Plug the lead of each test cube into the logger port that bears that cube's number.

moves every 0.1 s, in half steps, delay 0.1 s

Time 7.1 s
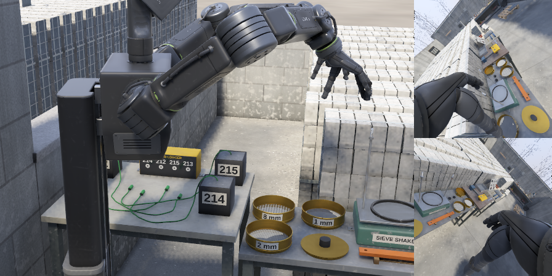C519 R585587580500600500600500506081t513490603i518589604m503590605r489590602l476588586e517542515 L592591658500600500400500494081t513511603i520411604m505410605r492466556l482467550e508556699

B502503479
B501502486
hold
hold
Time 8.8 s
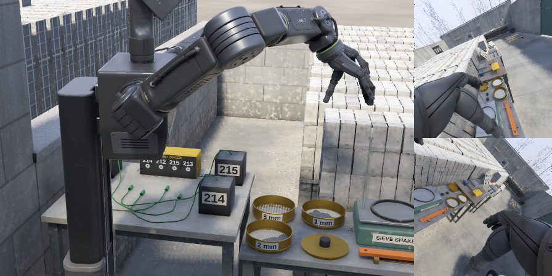C519 R584587570500600500600500497081t513490603i518589604m503590605r489590602l476588586e512542512 L606589644518592465402514485081t513511603i520411604m505410605r492466556l482467550e515563702

L517464543400484458500e458590563
L496492569421496450500e443606569
L470542586461510444500e424604568
Re504504502 L443600590515518441500e413598561
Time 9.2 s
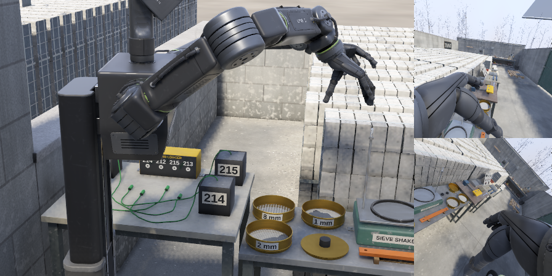C519 R584587570500600500600500497081t513490603i518589604m503590605r489590602l476588586e512542512 L611582648541555427409522465081t513511603i520411604m505410605r492466556l482467550e508576712

L417654584563526441500
L392688573601532443500
L367706562623542446500
L342710553634552449500
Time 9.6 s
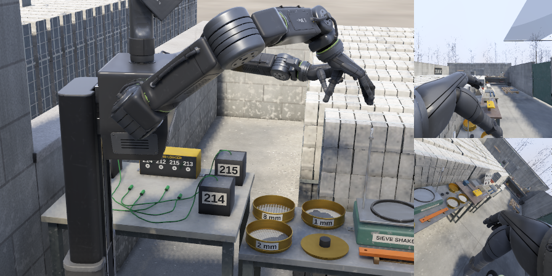C519 R584587570500600500600500497081t513490603i518589604m503590605r489590602l476588586e512543512 L600603664551555434419557486081t513511603i520411604m505410605r492466556l482467550e492592722

L317706546640568455500
Re504500502 L294700543640584462500e397470517
L277688544636600471500e407448507
L260674551632616481500e425424501
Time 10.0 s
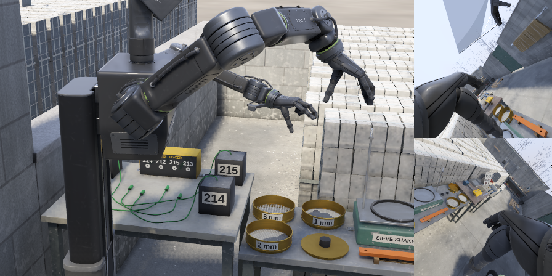C519 R584587570500600500600500497081t513490603i518589604m503590605r489590602l476588586e512543512 L573637674554579470445560558081t513511603i520411604m505410605r492466556l482467550e473592727

L246650559623632490500e444406495
L251616568607638502500e470400487
L258584575592642512500e487398482
L273554583577642523500e508402477
